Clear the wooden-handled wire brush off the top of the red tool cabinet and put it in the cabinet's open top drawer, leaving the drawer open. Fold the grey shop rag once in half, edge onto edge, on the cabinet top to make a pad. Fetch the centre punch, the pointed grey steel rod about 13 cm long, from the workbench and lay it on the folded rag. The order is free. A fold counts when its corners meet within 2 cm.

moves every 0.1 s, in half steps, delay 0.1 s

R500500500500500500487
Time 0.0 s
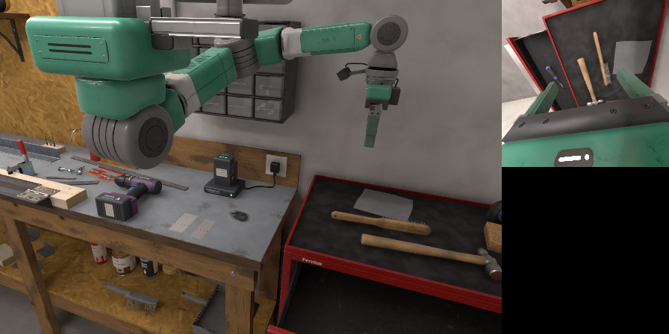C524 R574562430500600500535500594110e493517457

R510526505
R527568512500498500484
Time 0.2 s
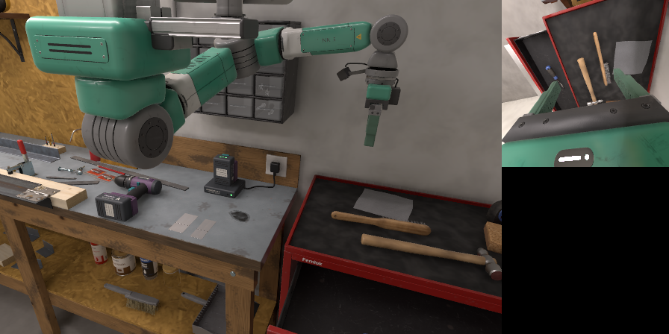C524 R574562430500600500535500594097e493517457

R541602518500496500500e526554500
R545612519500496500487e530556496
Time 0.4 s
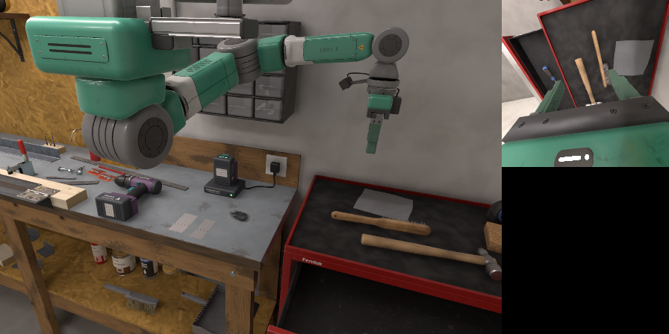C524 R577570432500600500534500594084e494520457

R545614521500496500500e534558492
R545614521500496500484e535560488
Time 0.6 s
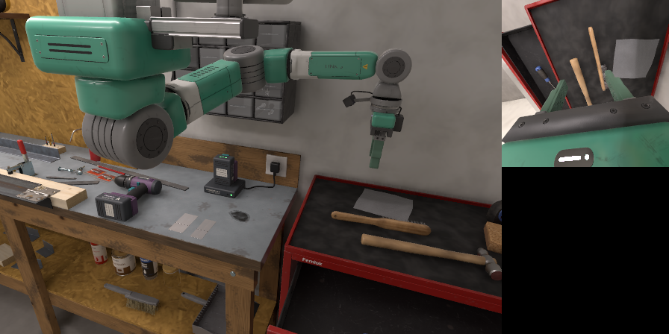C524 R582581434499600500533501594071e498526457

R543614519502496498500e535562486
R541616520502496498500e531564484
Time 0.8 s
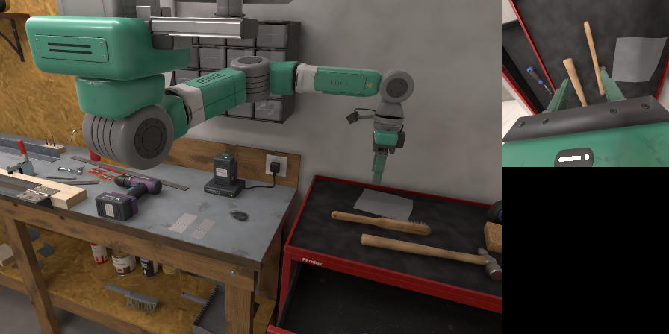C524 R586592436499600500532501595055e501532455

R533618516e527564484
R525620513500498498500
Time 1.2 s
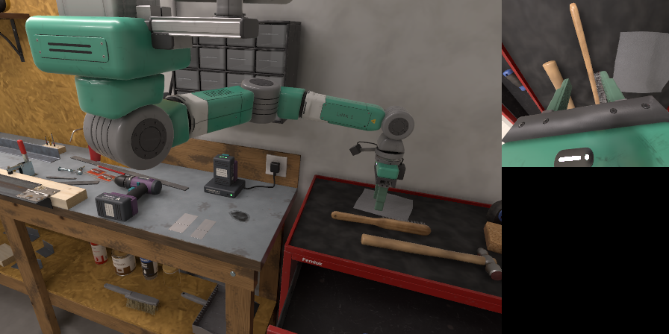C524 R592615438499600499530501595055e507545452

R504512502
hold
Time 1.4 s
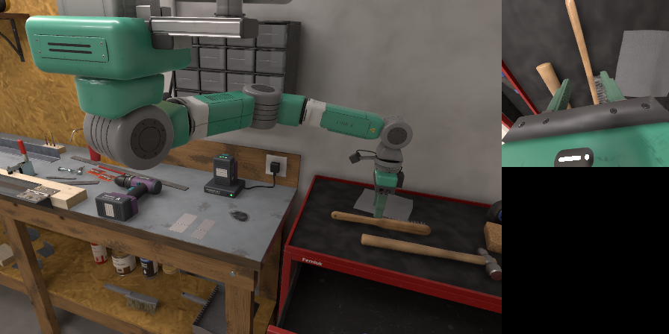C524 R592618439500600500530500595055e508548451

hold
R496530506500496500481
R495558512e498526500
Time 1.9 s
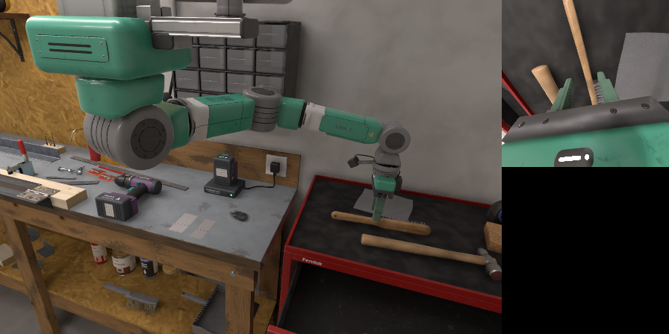C524 R592624440500600500528500596036e507551452

R500524502
hold
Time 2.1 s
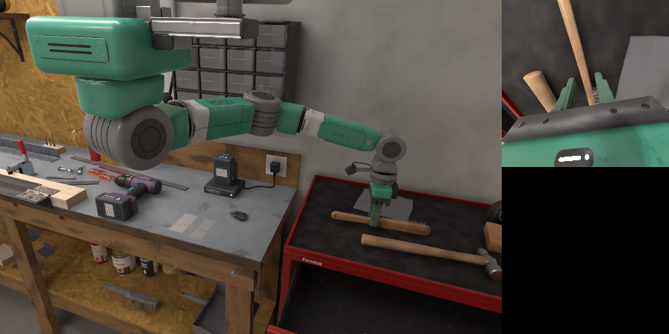C524 R592629440500600500528500596036e507553451

hold
R500500500500500500464
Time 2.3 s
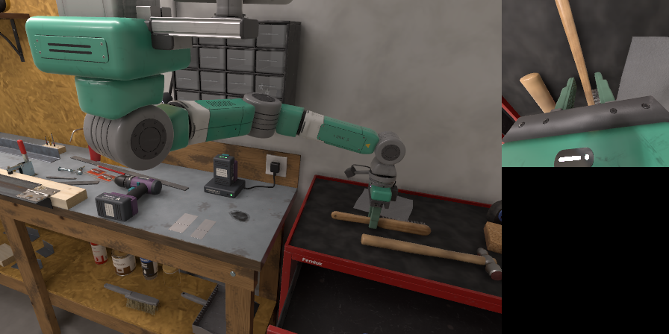C524 R592630440500600500528500596036e507554451

hold
hold
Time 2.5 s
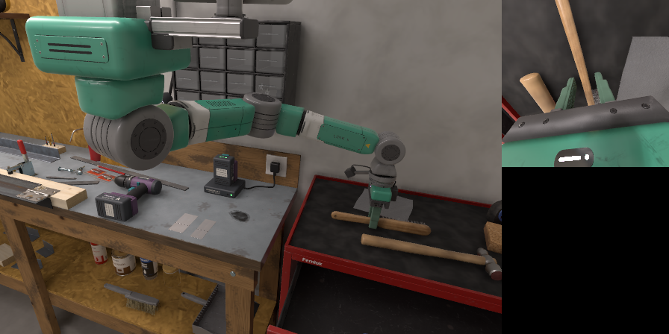C524 R592630440500600500528500596030e507554451

hold
hold
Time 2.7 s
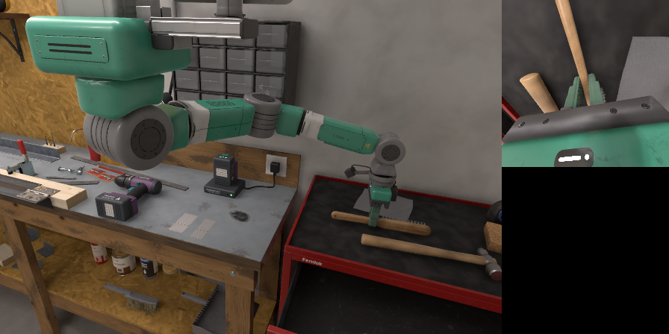C524 R592630440500600500528500596014e507554451

hold
R500468496
R498438492
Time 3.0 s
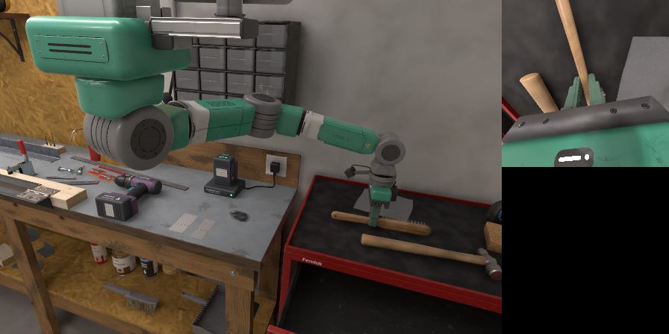C524 R592630440500600500528500596013e507554451

R495420486e493452510
R493430480
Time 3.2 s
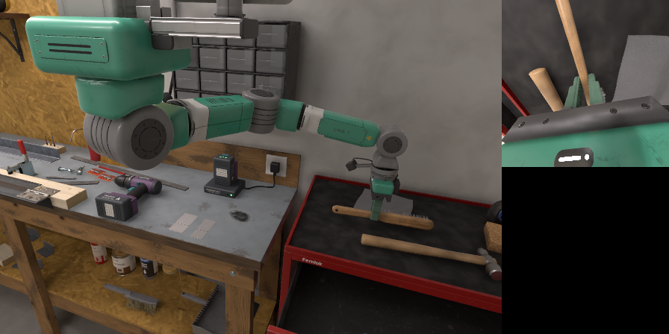C524 R591622439500600500528500596013e507551452

R495454482
hold
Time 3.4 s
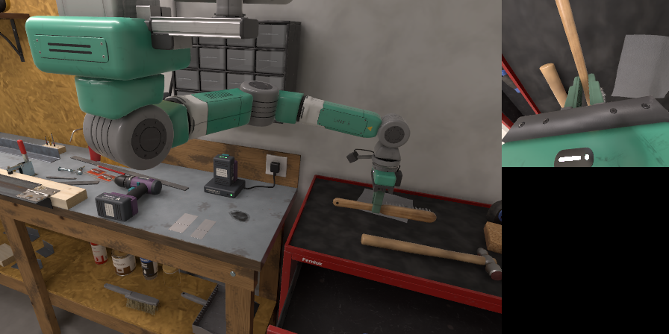C524 R591616437500600500528500596013e506547453

hold
hold
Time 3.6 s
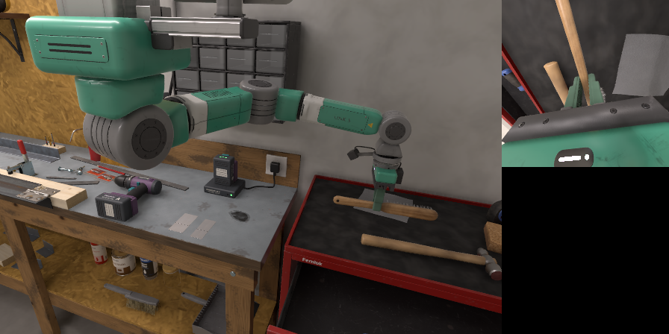C524 R590615437500600500528500596013e506545453

hold
R483496459504502498500
R467496418510502497500e492484506
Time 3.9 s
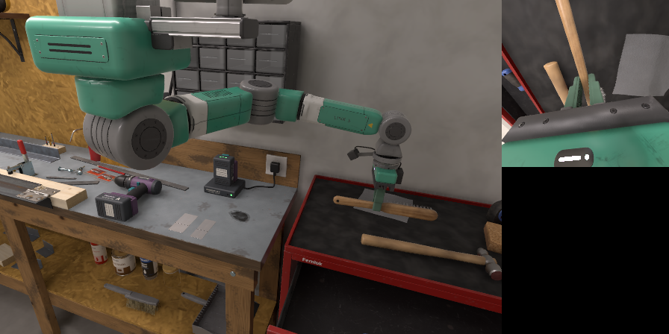C524 R590615437500600500528500596013e506546453

R455496391512504497500e496476502
R455496391510504497500e506474494
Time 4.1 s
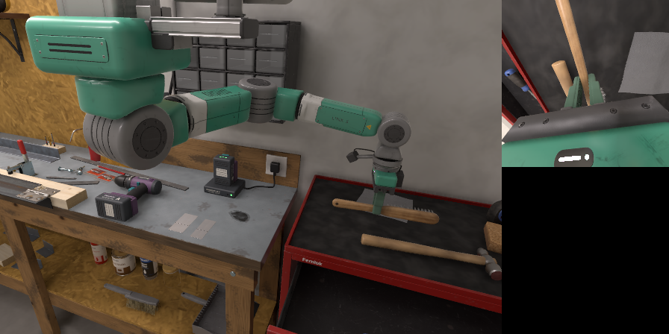C524 R587614429501600503528497596013e505544454

R455494391510504497500
R455494389510504497500
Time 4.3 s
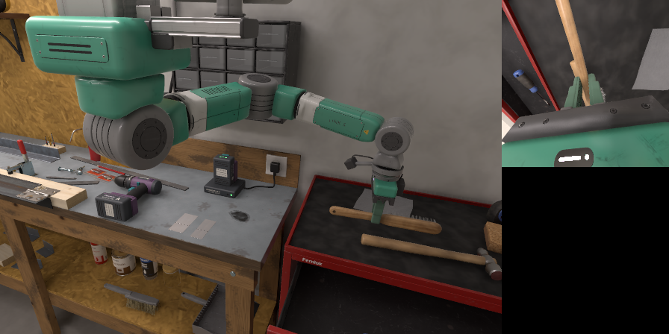C524 R583614419502600507530493595013e505542454

R457494390510504497500
R457498390510504497500e534486466
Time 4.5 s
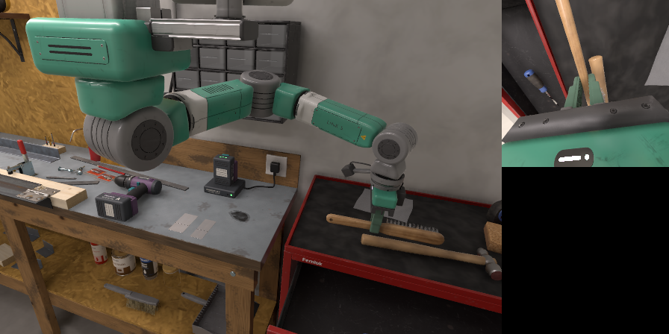C524 R577613405504599512531488594013e508540450

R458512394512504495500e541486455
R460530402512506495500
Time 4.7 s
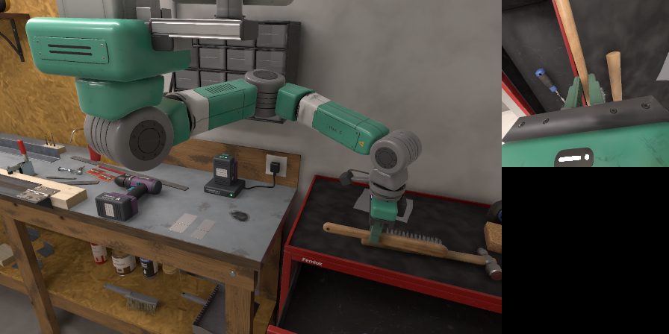C524 R574613398505599514532485594013e510539449

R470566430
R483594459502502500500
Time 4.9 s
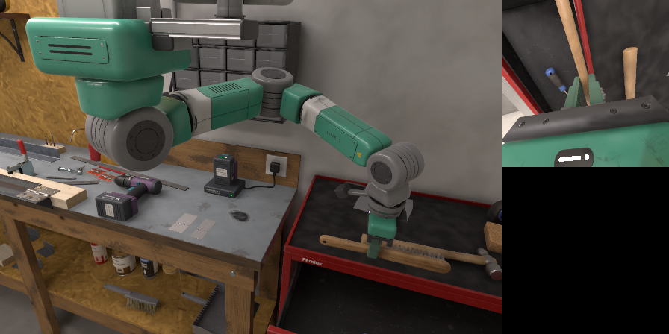C524 R570616388507598519533480592013e515538444

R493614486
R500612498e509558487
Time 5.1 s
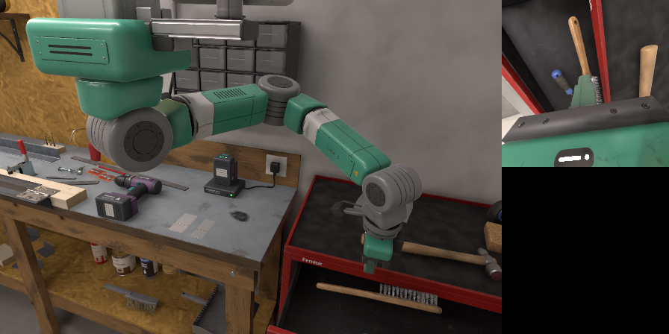C524 R568625383507598520534479592000e517544441

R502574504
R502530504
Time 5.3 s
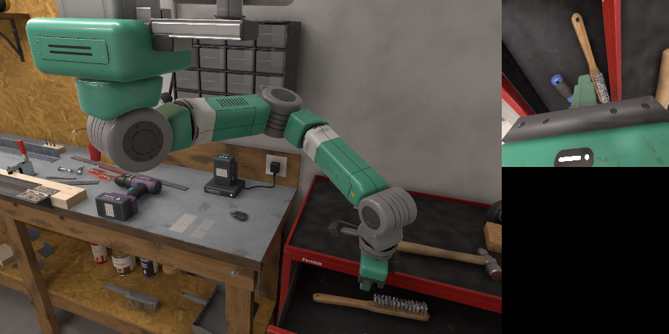C524 R568636382507598520534479592000e519550439

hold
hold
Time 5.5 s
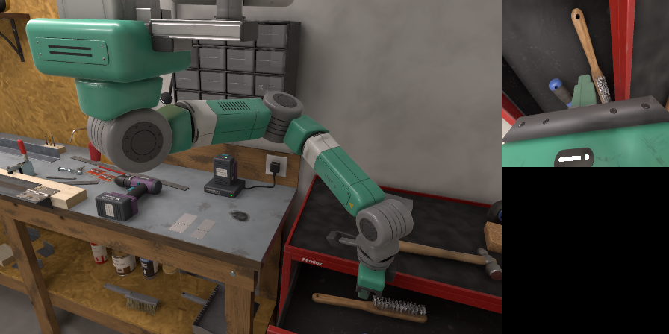C524 R568640383507598520534479592000e519552439

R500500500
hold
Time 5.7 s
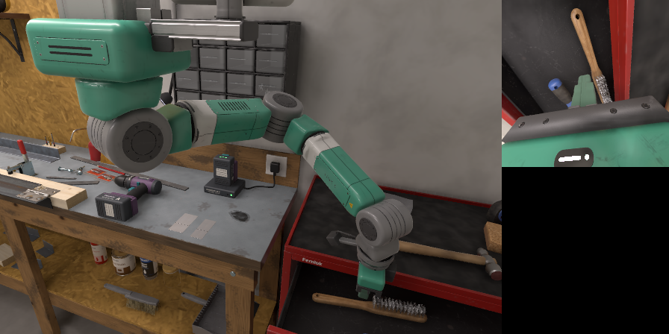C524 R568640383507598519534479592000e519552439

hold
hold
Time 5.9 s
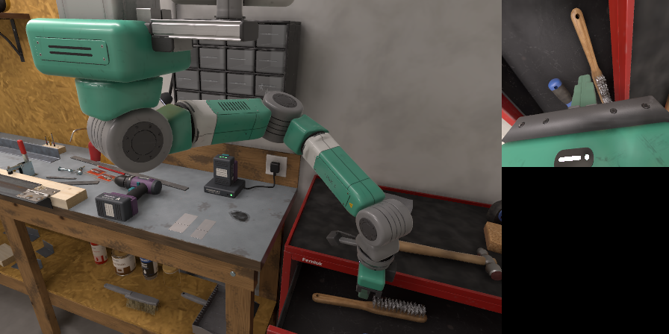C524 R568640383507598519534479592000e519552439

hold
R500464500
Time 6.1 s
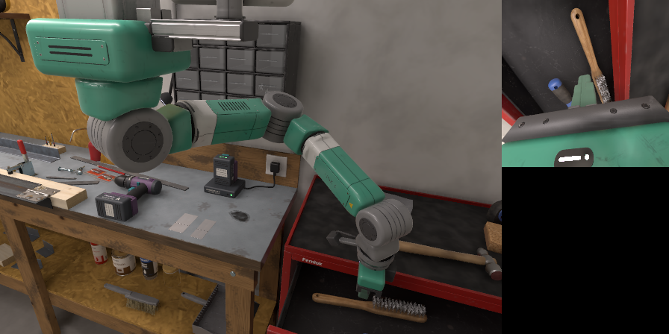C524 R568640383507598519534479592000e519552439

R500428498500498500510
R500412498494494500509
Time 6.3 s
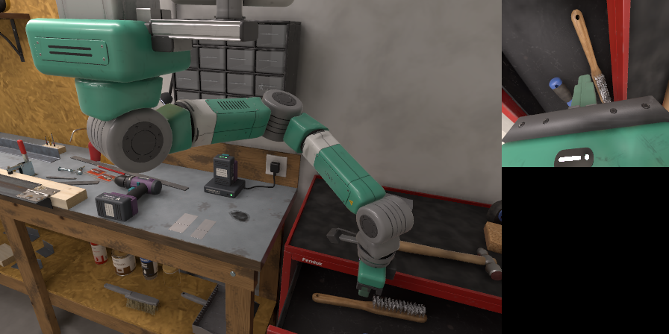C524 R568633383507598519533479592000e518548440

R496424494488488503519
R496434492482482505500e485470517
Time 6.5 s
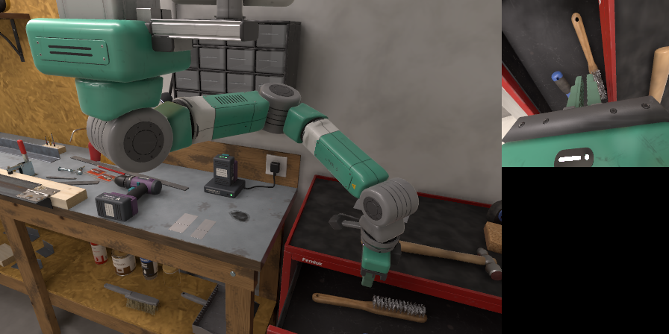C524 R568627382507598517531482593008e517547441

R495436488480480507522e483476519
R495440486478478507500e481486521
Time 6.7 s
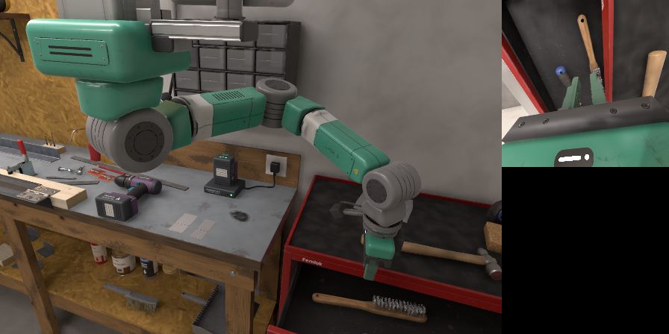C524 R567619381503599510524489596030e515542443

R495444486478478505500e481496521
R498464492486486503500e487498515
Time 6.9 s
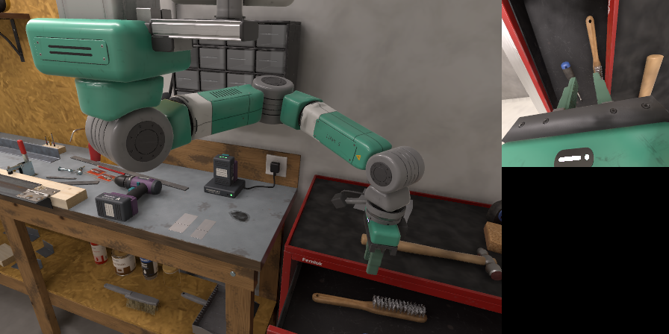C524 R567613380501600503517497599030e513542446

R500484498494494502500e494500506
R500498498
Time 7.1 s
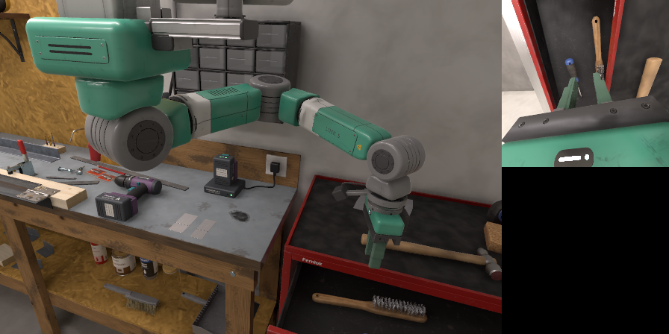C524 R567611380500600500514500599030e513542446

hold
hold
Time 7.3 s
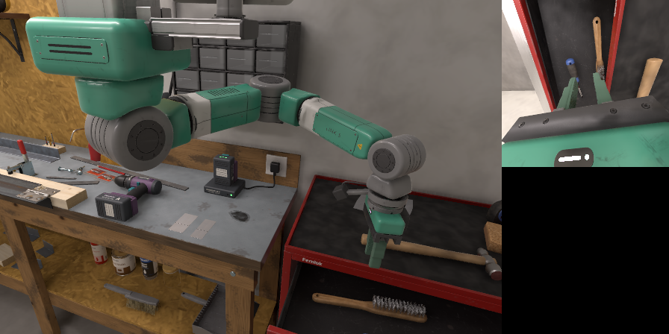C524 R567611379500600500514500599030e513542446

B503500504
B512500515
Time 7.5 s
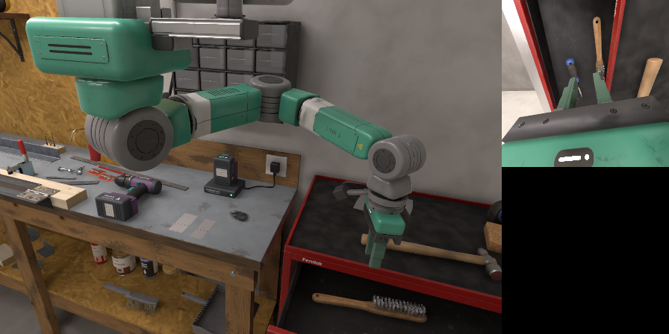C524 R567611379500600500514500599030e513542446

B524500531
B537500547
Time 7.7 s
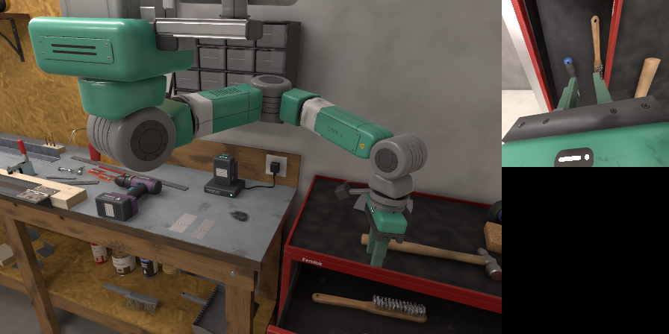C524 R569611382500600500512500599030e513542447

B547498559
B555496568
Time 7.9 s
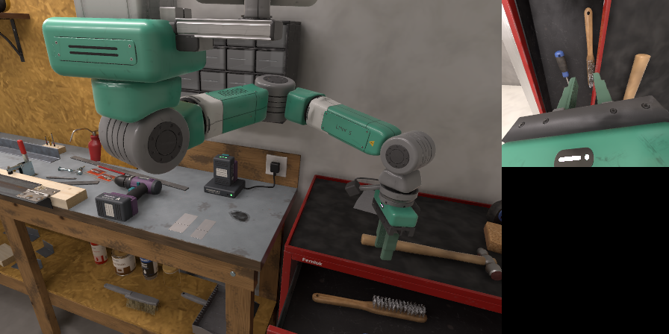C524 R577611388500600500504500600030e516542448

B558493572
R500500502 B558490574
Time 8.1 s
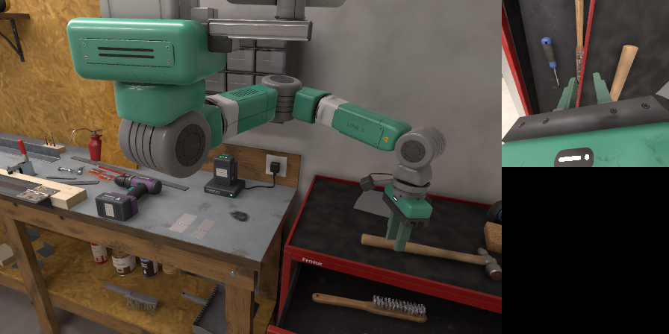C524 R587611395500600500494500600030e520542450

B554488570
B546487560
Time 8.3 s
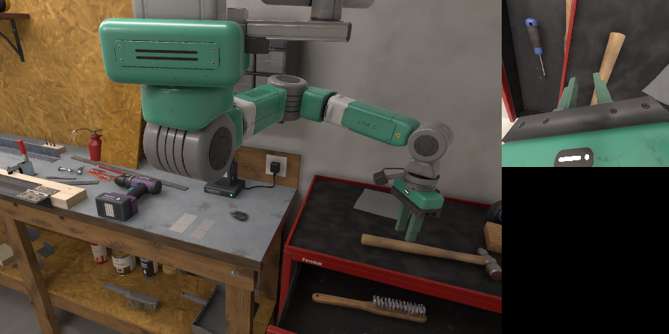C524 R596611404500600500484500599030e523542451

B536488548
B525491534
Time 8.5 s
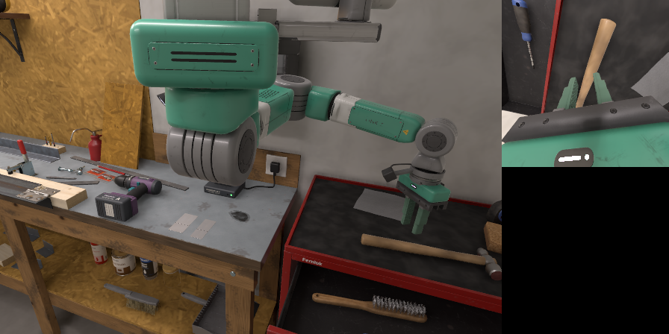C524 R602611410500600500476500597030e526542451

B512495517
hold
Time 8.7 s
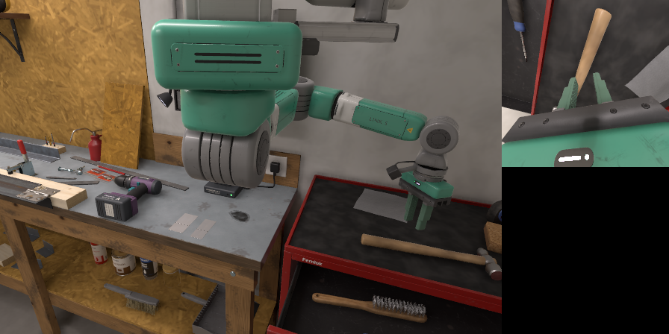C524 R605611414500600500471500596030e528542451

hold
hold
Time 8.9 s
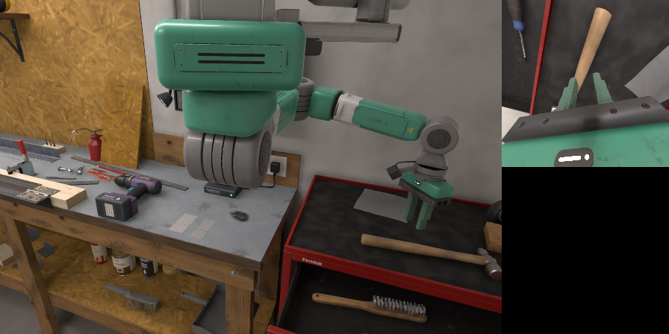C524 R605611414500600500471500596030e528542451

hold
hold
R516504537500484500500
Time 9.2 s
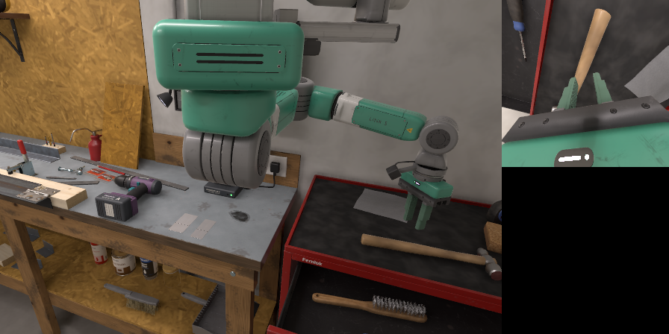C524 R605611413500600500471500596030e528542451

R533510574500470500500
R542512600500460500500
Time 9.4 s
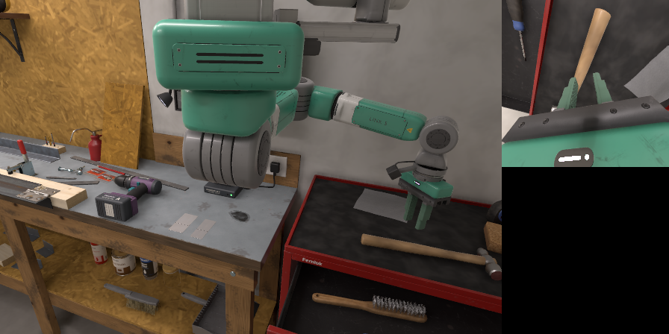C524 R606612415500600500469500595030e528542451

R542512600500460500500e512510495
R542510600502460500500e516506493
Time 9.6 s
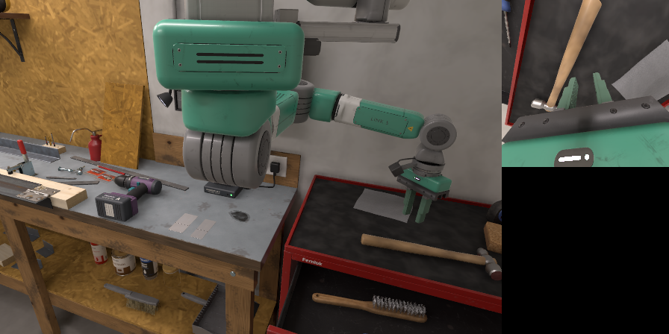C524 R610613425499600500456500590030e528544451

R544512600502460500500e521506489
R542514596502460498500e529512488
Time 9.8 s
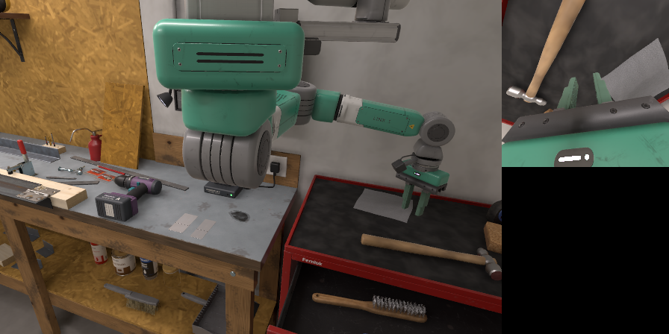C524 R614614435499600500444500583030e530545451

R542514596502458498500e533512484
R535516584502458498500
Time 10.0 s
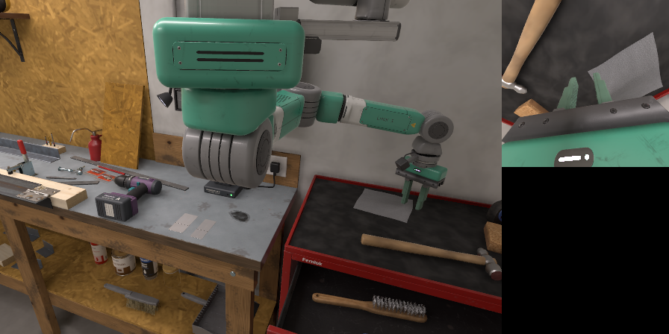C524 R618615444499600500434500575030e533546449

R532522572502460500500
R528544562502466500500
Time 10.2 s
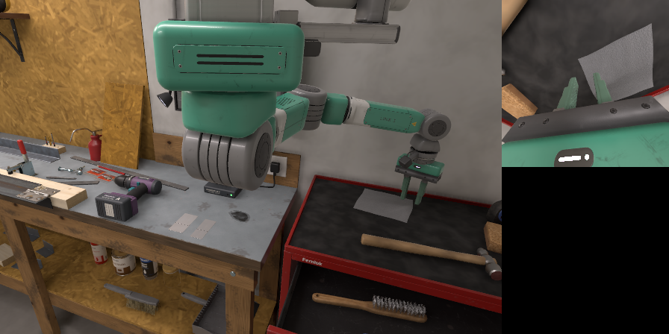C524 R622617452500600500424500565030e536547447

R525560555502474500500
R514550535
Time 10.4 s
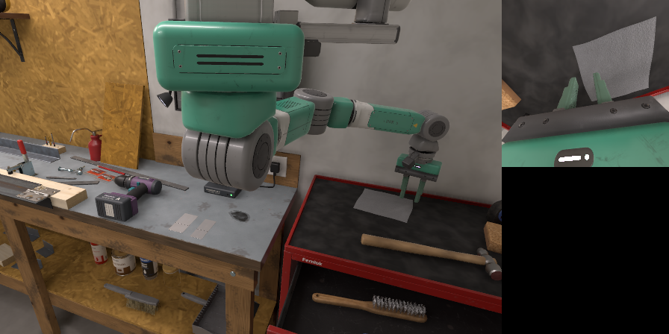C524 R625620459500600500417500555030e540550445

hold
R502504504
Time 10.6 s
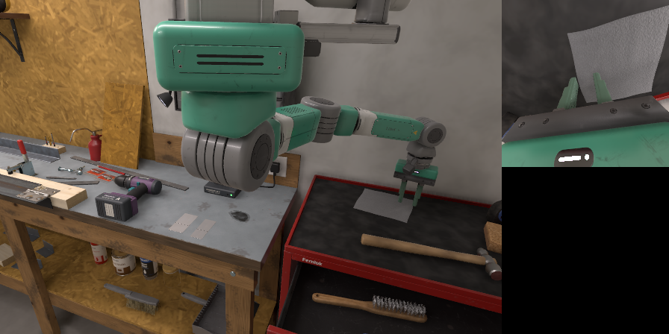C524 R627626463499600500413499550030e544554442

hold
R500500500500498500500
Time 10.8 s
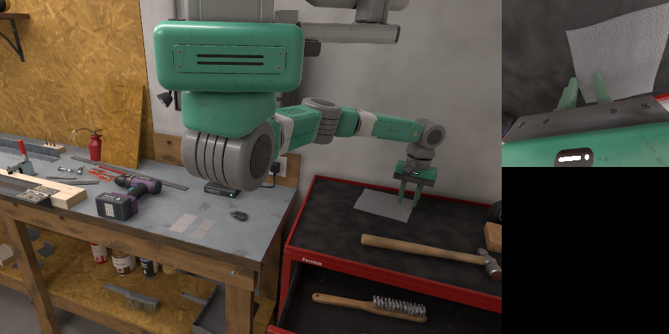C524 R627626463500600500413499550030e544554442

hold
R500500500
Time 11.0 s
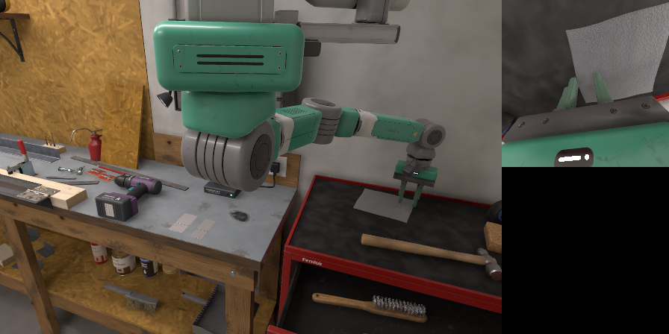C524 R627626463500600500413499549030e544554442

R502508500
R502522498
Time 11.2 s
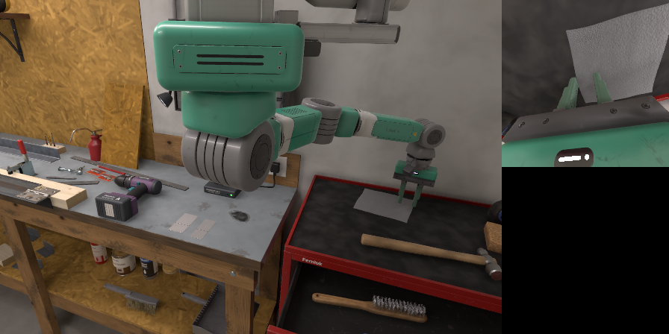C524 R627626463500600500413499549030e544554442

R500530496
R500526496
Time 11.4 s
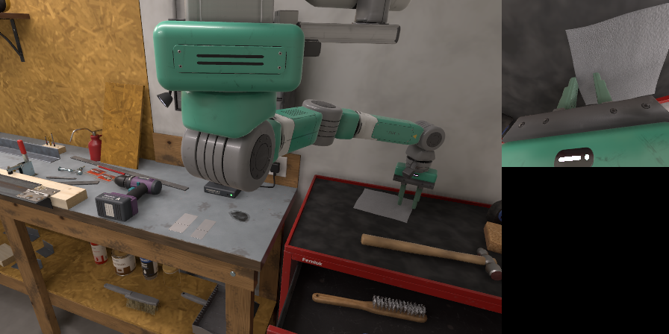C524 R627629463500600500413499549030e544555442

R500518498
hold
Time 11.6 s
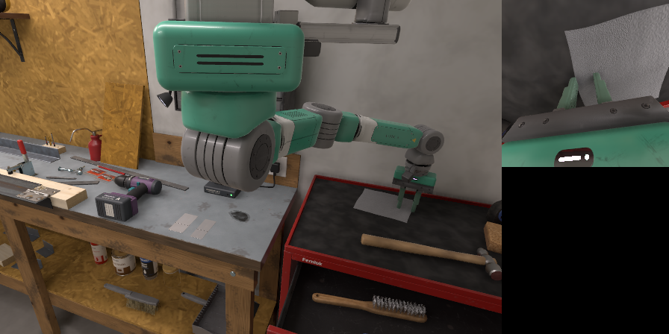C524 R627631463499600500413499549030e544557442

R500504500500500500497
hold
